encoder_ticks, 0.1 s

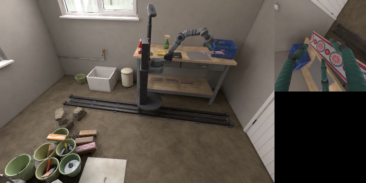R joints -11 33 15 63 -132 -77 13, 721 -55 1137, 69 15 -71, -16 -92 -35, 88. Torso joints 619. Base. Camera -45 -1663 1704, -7 79 -61, 100 9 0
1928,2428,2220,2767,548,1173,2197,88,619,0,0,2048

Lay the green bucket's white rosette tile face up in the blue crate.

1928,2427,2221,2766,548,1171,2198,74,619,47,-4,2100
